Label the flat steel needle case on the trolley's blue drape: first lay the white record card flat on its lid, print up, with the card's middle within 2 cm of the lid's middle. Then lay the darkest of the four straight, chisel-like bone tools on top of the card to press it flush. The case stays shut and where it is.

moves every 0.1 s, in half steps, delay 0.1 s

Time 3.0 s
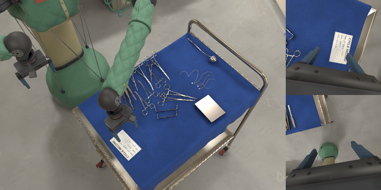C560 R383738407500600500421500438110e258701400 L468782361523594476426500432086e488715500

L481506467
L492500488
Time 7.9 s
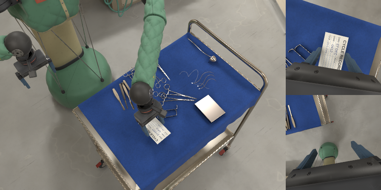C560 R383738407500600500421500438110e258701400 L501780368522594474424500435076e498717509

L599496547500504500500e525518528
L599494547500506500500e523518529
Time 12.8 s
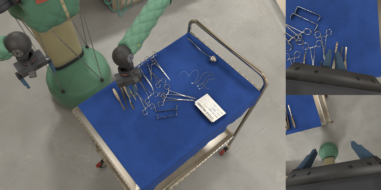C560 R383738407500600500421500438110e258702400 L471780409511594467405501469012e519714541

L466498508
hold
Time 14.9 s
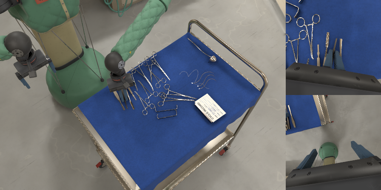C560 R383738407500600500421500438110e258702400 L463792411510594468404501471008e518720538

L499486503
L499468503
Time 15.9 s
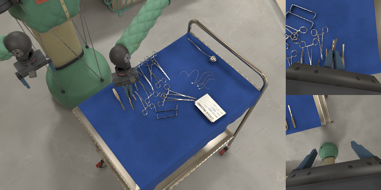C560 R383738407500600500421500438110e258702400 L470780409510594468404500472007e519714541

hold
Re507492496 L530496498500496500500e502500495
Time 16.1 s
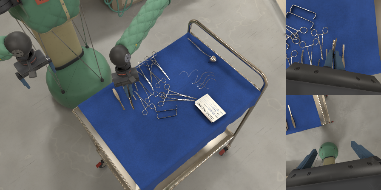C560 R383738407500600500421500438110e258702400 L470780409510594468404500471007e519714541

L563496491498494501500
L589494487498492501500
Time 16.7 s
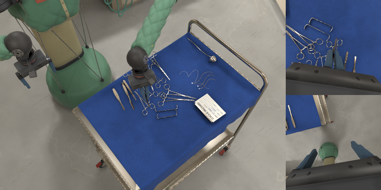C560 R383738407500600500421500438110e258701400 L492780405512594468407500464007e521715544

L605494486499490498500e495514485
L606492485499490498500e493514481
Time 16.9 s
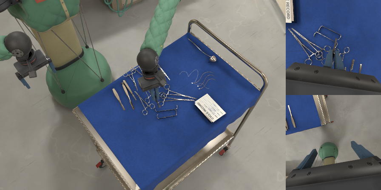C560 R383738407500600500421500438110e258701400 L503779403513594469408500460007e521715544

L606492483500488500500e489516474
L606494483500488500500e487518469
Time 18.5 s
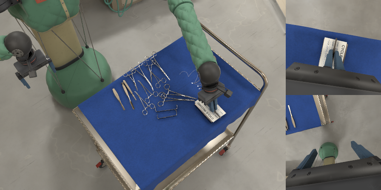C560 R383738407500600500421500438110e258701400 L564786392520594472418500443007e513725529

L499498503
hold
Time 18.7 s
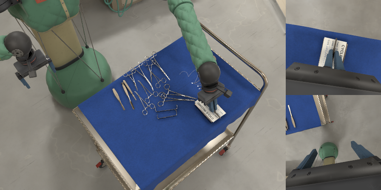C560 R383738407500600500421500438110e258701400 L564786392520594472418500443007e513725528

hold
L500496504500498500513
hold
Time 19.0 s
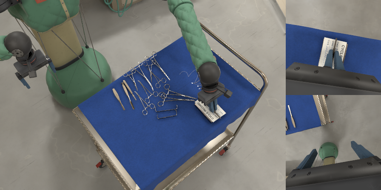C560 R383738407500600500421500438110e258701400 L564786391520594472418500443007e513725528

L499496503500500500500
hold
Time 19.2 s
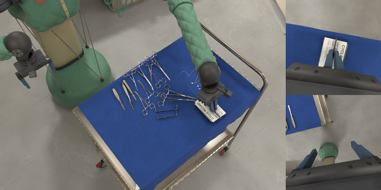C560 R383738407500600500421500438110e258701400 L564786392520594472418500442013e513725528

hold
hold
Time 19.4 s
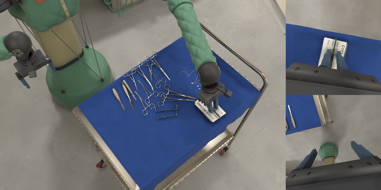C560 R383738407500600500421500438110e258701400 L564786391520594472418500443020e513725528

L498484505
L498462505
L497434508500500500540
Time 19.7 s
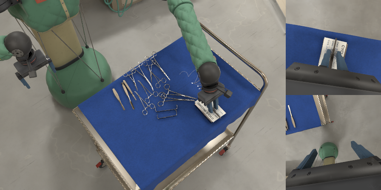C560 R383738407500600500421500438110e258701400 L564785392520594472418501443020e513725528

L493416513500500500540e490472489
L485406523498500501540e500460504
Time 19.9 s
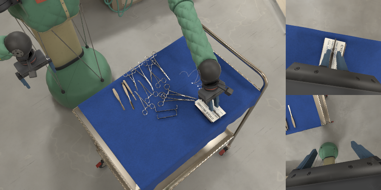C560 R383738407500600500421500438110e258701400 L564780392520594472418501443020e513722529

L478412536498500501540
L473424540500500500540
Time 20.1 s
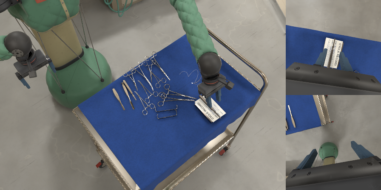C560 R383738407500600500422500438110e258701400 L562770394520594472418500443050e515716532

L477436538500500500540
L482460527501500502521
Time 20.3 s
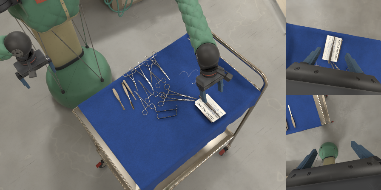C560 R383738408500600500421500438110e258701400 L560762398520594472418500443089e517712537

L492478515
hold
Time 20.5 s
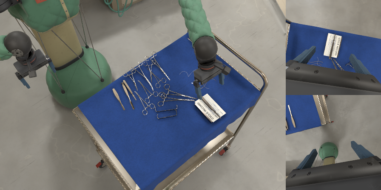C560 R383738408500600500421500438110e258701400 L558757401520594472418500443110e518710541

R499498503
hold
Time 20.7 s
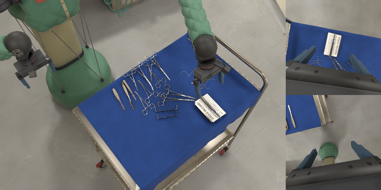C560 R383738407500600500421500438110e258701400 L558757401520594472418500443110e518710541

hold
hold
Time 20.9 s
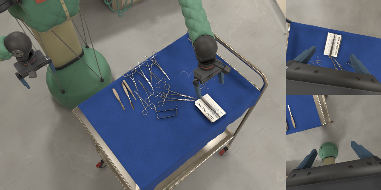C560 R383738407500600500422500438110e258701400 L558757401520594472418500443110e518710541

hold
hold
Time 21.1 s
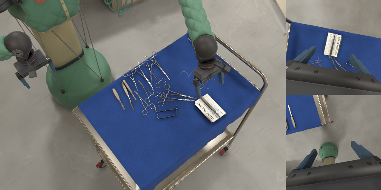C560 R383738408500600500422500438110e258701400 L558757401520594472418500443110e519710541

hold
hold
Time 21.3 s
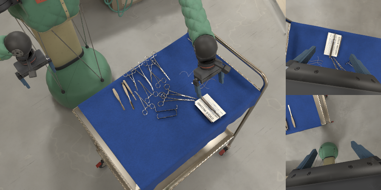C560 R383738408500600500422500438110e258701400 L558757401520594472418500443110e518710541

hold
hold
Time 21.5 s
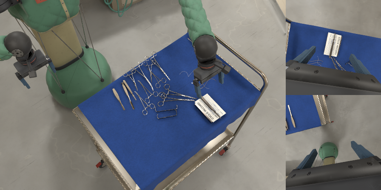C560 R383738407500600500422500438110e258701400 L558757401520594472418500443110e518710541

hold
hold
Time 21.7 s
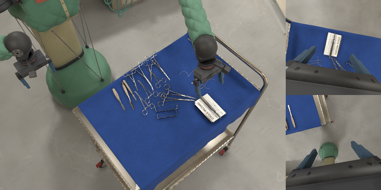C560 R383738407500600500422500438110e258701400 L558757401520594472418500443110e518710541

done
